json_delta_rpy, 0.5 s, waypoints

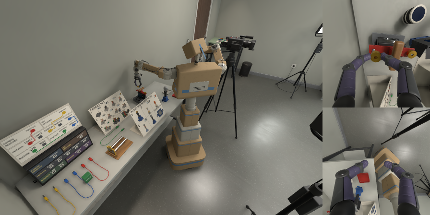R 478 -242 1126, 0 0 -100, -78 -63 0, 38, tips 0 -28 146, 0 27 146. L 410 561 1038, 0 -1 -100, -68 -73 1, 19, tips 0 17 145, 0 -18 146. Base. Camera -1280 602 2033, 76 -15 -63, -20 -98 0

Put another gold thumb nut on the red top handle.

{"right": {"position": {"x": -0.6, "y": -0.2, "z": 0.4}, "rotation": {"roll": -0.1, "pitch": 0.0, "yaw": 0.0}, "thumb": {"thumb_x": 0.0, "thumb_y": 0.2, "thumb_z": -0.5}, "index": {"index_x": 0.0, "index_y": 0.1, "index_z": -0.4}}, "left": {"position": {"x": 3.4, "y": 9.2, "z": -22.8}, "rotation": {"roll": 0.5, "pitch": -0.2, "yaw": 8.0}, "grip": 0.03, "thumb": {"thumb_x": 0.0, "thumb_y": -31.4, "thumb_z": -17.7}, "index": {"index_x": 0.0, "index_y": 45.9, "index_z": -31.0}}, "base": {"forward": 0.0, "left": -0.1, "turn_left": 0.0}}
